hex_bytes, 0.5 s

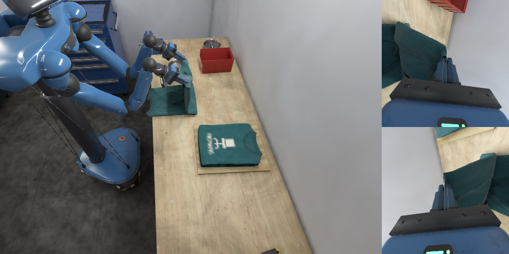R -8 835 916, 82 56 10, -56 83 -6, 4. L -28 838 1133, 82 56 9, 56 -83 6, 5. Base. Camera 1991, 2 81 58, 100 -3 0

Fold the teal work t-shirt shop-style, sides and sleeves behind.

7F057C8607B180F7F1FF780EA848558537F77EFFFF800800800
